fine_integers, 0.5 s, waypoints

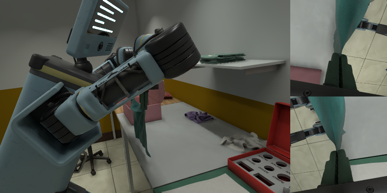R 340 -78 249, -9 1 -100, 100 -1 -9, 2. L 340 136 247, -9 1 -100, -100 1 9, 2. Base. Camera 156 -771 466, 26 94 -24, 95 -29 -10
34037,-7842,24908,-21798,-21555,910,209,33971,13630,24736,21739,-21880,-1104,217,0,0,0

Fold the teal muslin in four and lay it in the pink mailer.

34037,-8035,22765,-21761,-21539,973,354,33956,13777,22599,21662,-21798,-1093,301,-2,-1,0
